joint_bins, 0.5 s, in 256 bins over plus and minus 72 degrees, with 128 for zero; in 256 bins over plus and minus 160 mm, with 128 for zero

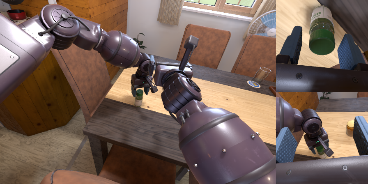R joints 112 22 -65 83 -157 27 -120, 718 297 364, 49 87 -9, 87 -49 0, 94. L joints -58 144 54 68 124 -60 -90, 743 459 99, -1 0 -100, -99 15 0, 60. Torso joints 126. Camera 414 0 587, 43 62 -66, 87 -49 10

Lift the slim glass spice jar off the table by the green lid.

128 128 128 128 128 128 128 255 128 128 128 128 128 128 128 54 128
